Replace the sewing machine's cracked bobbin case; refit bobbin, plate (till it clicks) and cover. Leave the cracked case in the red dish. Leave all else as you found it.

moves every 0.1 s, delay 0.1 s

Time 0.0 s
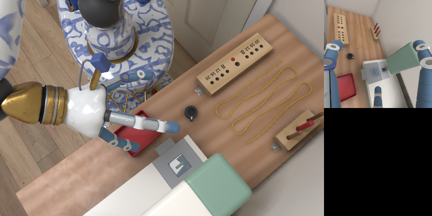C572 R493617284586550505507497400142t500418647i571541647m429541647e459558356

hold
Rt500506500i495497500m505497500
R500499500t500512500i490494500m510494500
Rt500511500i490494500m510494500
R500499500t500509499i491495499m509495499
Rt500506500i491495500m509495500
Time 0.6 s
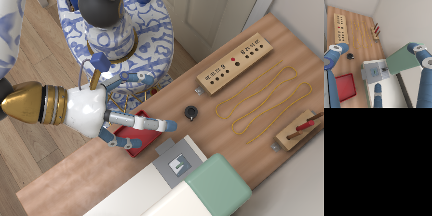C572 R493617284586550505507497400121t500431647i559534647m441534647e459558356

Rt500505500i490495500m510495500
Rt500506500i490494500m510494500
Rt500507500i490494500m510494500
Rt500508500i490494500m510494500
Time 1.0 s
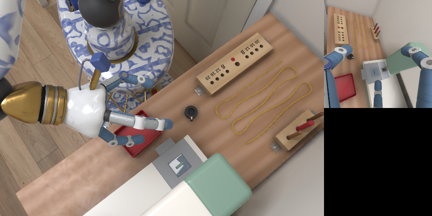C572 R493617284586550505507497400098t500439647i548528647m452528647e459558356

Rt500508500i490494500m510494500 B495499500
Rt500508500i490494500m510494500 B484496500
Rt500508500i490494500m510494500 B470492500
Rt500508500i489494500m511494500 B458488500
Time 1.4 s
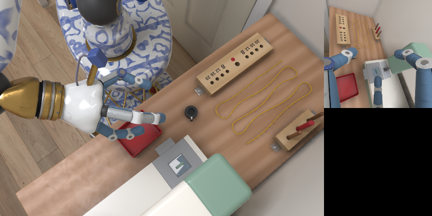C572 R489617290586550505508497400073t500449647i536521647m464521647e455558361

Rt500510500i489494500m511494500 B449486500
Rt500512500i489494500m511494500 B443485500
Rt500512500i489494500m511494500 B441484500
Rt500512500i494496500m506496500 B442484500
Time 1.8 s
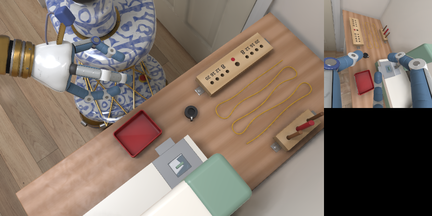C572 R474617309586550505507497400045t500462647i523514647m477514647e440558381

Rt500513500i495497500m505497500 B447486500
Rt500513500i496498500m504498500 B455488501
Rt500503499i495497498m505497498 B466491501
Rt500513494i481489490m519489490 B479494500
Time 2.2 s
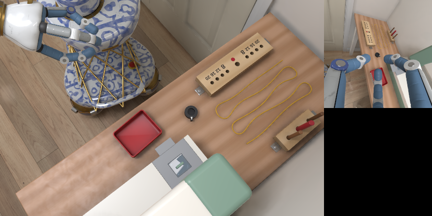C572 R462617326586550505508497400027t500476647i518510647m482510647e427558397

Rt500504500i500499500m500499500
Rt500510497i491495495m509495495
Rt500516492i484491488m516491488
Rt500498502i507504503m493504503
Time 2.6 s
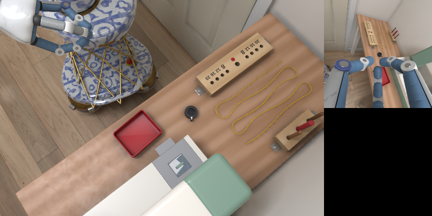C572 R461617327586550505507497400001t500488642i506503640m494503640e426558399

Ri511507506m489507506
hold
hold
R501501498502503499500
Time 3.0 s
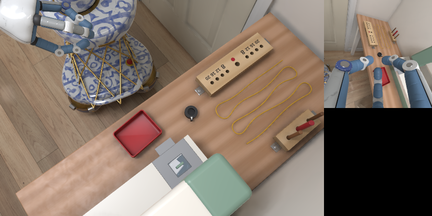C572 R461617327586550505508497400021t500481647i516509646m484509646e426558399

R503503496505506498500
R505504495507509498500
R507505494509511497500
R507505493510512497500
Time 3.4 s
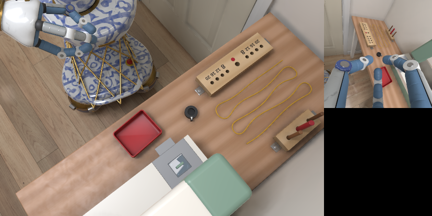C572 R463619325588547499495507400023t500480647i517510646m483510646e426558399

R507506492510513497500
R507506492510514497500
R507505492510513497500
R507505492511513496500
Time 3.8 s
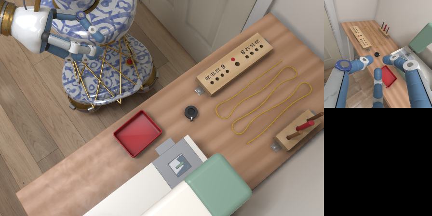C572 R466621321589544489477523405023t500480647i517510646m483510646e426558400

R508506492511513496500
R508506493510513497500
R508506493510513497500
R508505492510513497500
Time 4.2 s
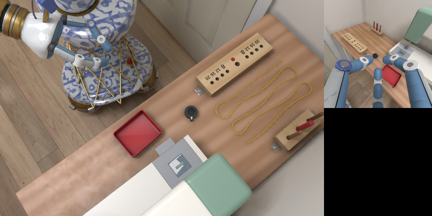C572 R469624317588542478461539417023t500480647i517510646m483510646e427558401

R507505492510513497500
R507505492510514497500
R508506493510514496500
R508505493510513496500
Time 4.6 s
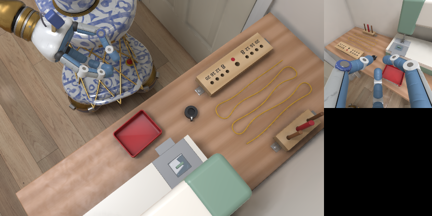C572 R473626314585542467448553433023t500480647i517510646m483510646e428558403

R507505492511513497500
R508505492511513497500
R508506492510513497500
R508505492510513497500
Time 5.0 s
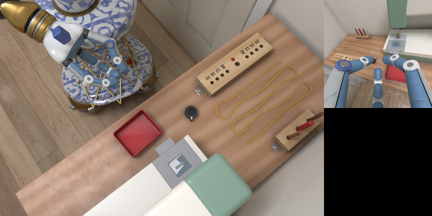C572 R476629310580544460441564451023t500480647i517510646m483510646e428558405

R508505492510513497500
R508505493510513497500
R508505493510513497500
R508505492510513497500
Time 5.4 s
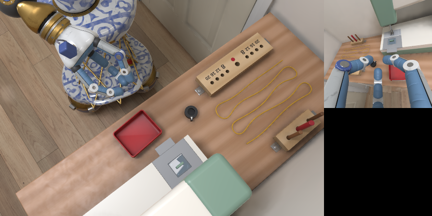C572 R479631306573548451436573477023t500480647i517510646m483510646e429558406

R508505492510513496500
R508505492510513496500
R508505492510513497500
R508505492511513497500
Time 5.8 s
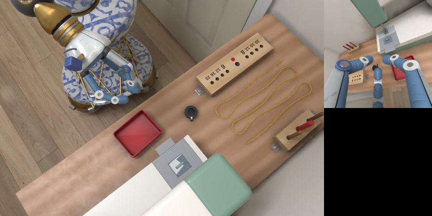C572 R482634303566551445438578498023t500480647i517510646m483510646e430558405

R508505492511514497500
R509505492510513497500
R508505491510513497500
R508506492511513497500
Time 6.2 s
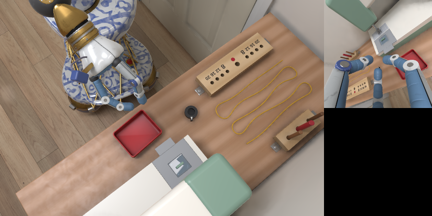C572 R486637298556559442444579526023t500480647i517510646m483510646e431558402

R509505491510513497500
R512509487510513497500
R516514482510513497500
R520522475508510497500
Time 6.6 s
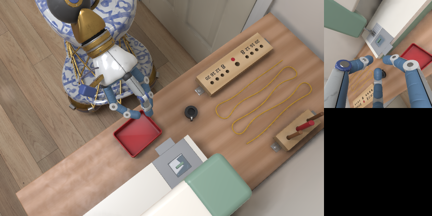C572 R491641293547566441454575548023t500480647i517510646m483510646e433559394

R524527470505506498500
R525529468
R524528470501501500500
R519523476
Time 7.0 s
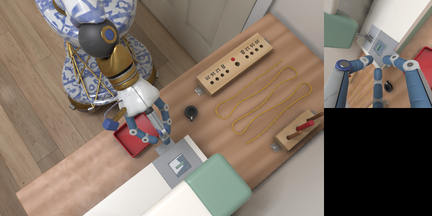C572 R501654279545568442458573554023t500480647i517510646m483510646e440565375

R514516483
R507508491500500500500
hold
hold
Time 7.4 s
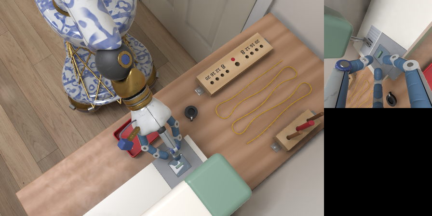C572 R505658275545568443458573554023t500480647i517510646m483510646e443569369

hold
hold
R500500500
R502501497
R506503492499500501500
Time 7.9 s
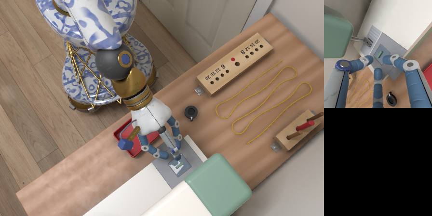C572 R505658275545568443458573554023t500480647i517510646m483510646e443569368

R509504488
R510506485499500501500
R508507488
R505507493
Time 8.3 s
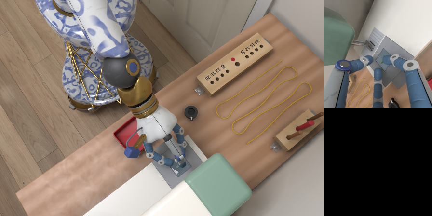C572 R509661269544568442457573553023t500480647i517510646m483510646e448573364

R502505497
hold
R500501500t500506500i496498500m504498500
R499501501
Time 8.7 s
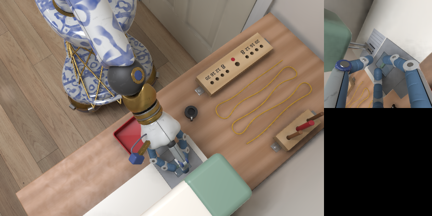C572 R510662268544568442457573553023t500481647i517510646m483510646e448574363

Rt500506500i496498500m504498500
R500500500t500501500i499500500m501500500
Rt500503498i495498497m505498497
Rt500503498i494497497m506497497
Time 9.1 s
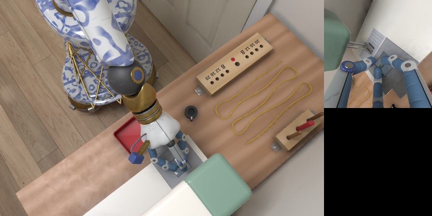C572 R510663268544568442457573553015t500486647i515508647m485508647e448574363

hold
hold
hold
hold
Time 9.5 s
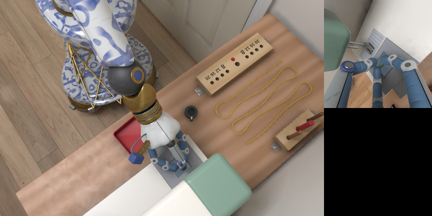C572 R509663268544568442457573553012t500489645i515507646m485507646e448574363

R500498500
R500497500
R500494500
R499492500
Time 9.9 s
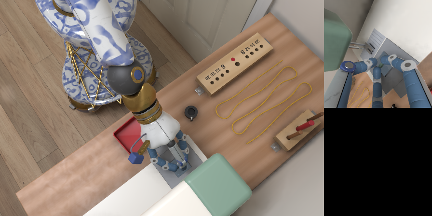C572 R509662268544568442457573553012t500489645i515506646m485506646e448573364

R494491497
R487491492500500501500
R476495484501500501500
R468499479502500501500
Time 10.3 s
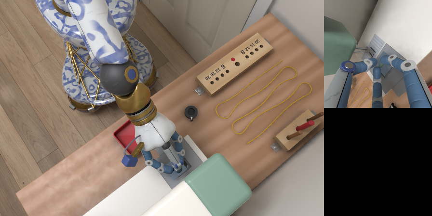C572 R504658265544569442456573553012t500489645i515506646m485506646e448572365

R467503479502500501500
R473504483501501501500
R484508490
R494509496500500501500
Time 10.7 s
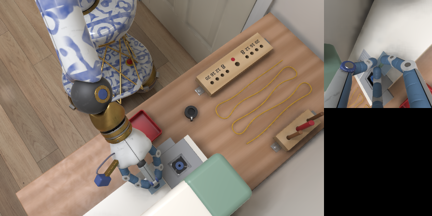C572 R492661257542571443456571555012t500489645i515506646m485506646e444575360

R499506500
hold
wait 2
R500500500t500499500i495499498m505500498
Rt500494501i499502499m501502499
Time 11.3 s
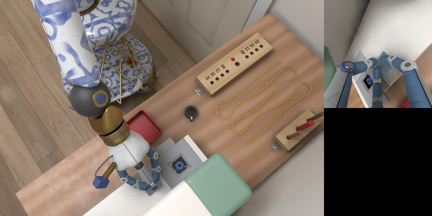C572 R492662257542571443455571555012t500489645i515506646m485506646e444575359

Rt500489501i504504500m496504500
Rt500489501i505505500m495505500
Rt500493501i505504501m495504501
hold
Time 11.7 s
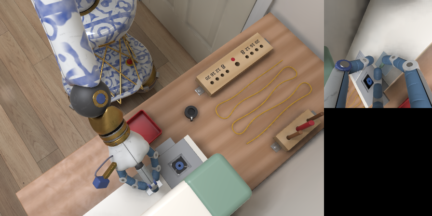C572 R492662257542571443455571555026t500479646i518510646m482510646e444575359

R500499500
R500498500
R500496500
R499494500
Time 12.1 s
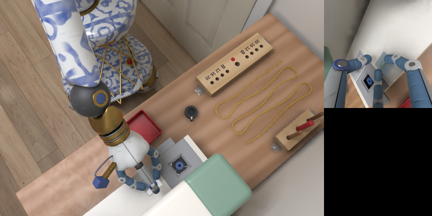C572 R492662257542571443455571555030t500477647i520512647m480512647e444575360

R498492502
R497490505
R496491509499500498500
R496497512497500496500e472493503
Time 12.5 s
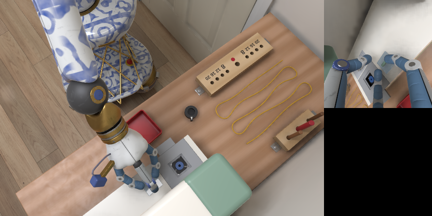C572 R491658259542570443456571555030t500477647i520512647m480512647e443572363

R497505514495500496500
R497507514496500496500
R498510515497499497500
R498503514496499496500e427527478
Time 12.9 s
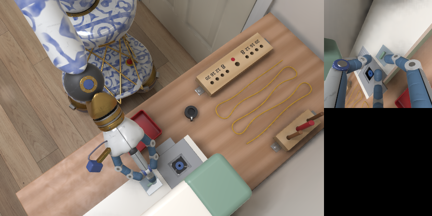C572 R490660265546564439460576550030t500477647i520512647m480512647e420575357

R497495511495500495500e439528485
R499500517493499494500
R499506524490499491500
R500507525488499488500
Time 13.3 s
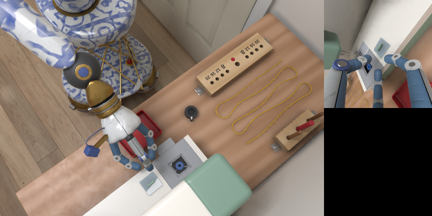C572 R489660272550555433465583543030t500477647i520512647m480512647e394591351

R503509524487499488500
R507514521487499489500
R509516520487499489500
R509517519487499489500
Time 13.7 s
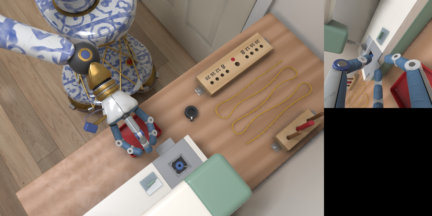C572 R490663281557532425480595526030t500477647i520512647m480512647e379620343

R509517518488499490500
R509515516490499492500
R508513513492499493500
R505508509495499495500
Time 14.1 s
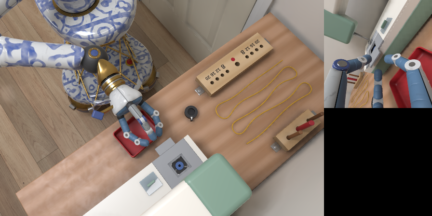C572 R493668287560512421493599509030t500477647i520512647m480512647e377644341

hold
hold
R500501500
hold
R502499497
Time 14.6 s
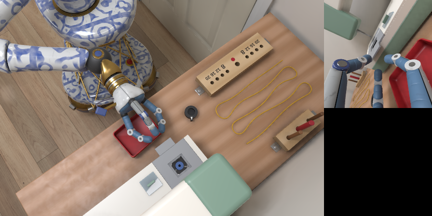C572 R494669289561507421496600506030t500477647i520512647m480512647e377647341

R506497491
R509497488499500500500
R510497487
R509498488
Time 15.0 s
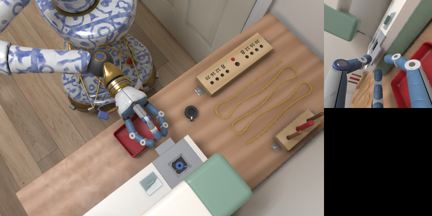C572 R496668285561507421496600505030t500477647i520512647m480512647e380646339

R509498489
R506499492
Rt500501500i499499500m501499500
Rt500505500i495497500m505497500
